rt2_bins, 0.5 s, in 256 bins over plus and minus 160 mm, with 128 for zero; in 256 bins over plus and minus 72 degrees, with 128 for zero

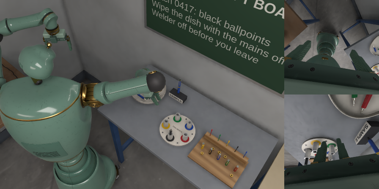R 214 -555 947, -17 -39 -91, 92 -39 -1, 28. L 412 -1 1201, 0 0 -100, 0 -100 0, 110. Base. Camera -676 -495 2166, 61 2 -79, 0 -100 -3

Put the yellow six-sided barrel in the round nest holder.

0 217 144 116 152 118 140 191 128 128 128 128 128 128 0 128 128 128
